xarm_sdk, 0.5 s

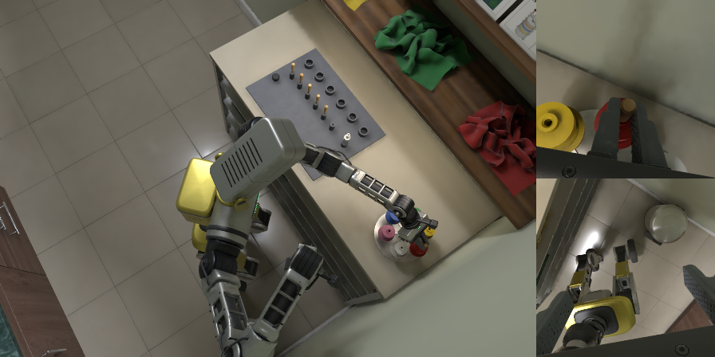R 280 -189 473, 0 0 -100, 0 -100 0, 110. L 711 57 137, 62 -36 -69, -51 -86 -1, 12. Base. Camera 218 -345 1666, -7 32 -95, 97 24 1
right.set_servo_cartesian([280.4, -189.1, 473.2, -180.0, 0.0, 0.0])
right.set_gripper_position(850)
left.set_servo_cartesian([711.2, 57.4, 136.7, -179.2, -46.2, -31.1])
left.set_gripper_position(94)
base.move(0.0, 0.0, 0.0)

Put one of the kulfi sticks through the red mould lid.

right.set_servo_cartesian([280.1, -189.2, 473.1, -180.0, 0.0, 0.0])
left.set_servo_cartesian([710.6, 58.4, 136.8, -179.2, -46.2, -31.0])
left.set_gripper_position(226)
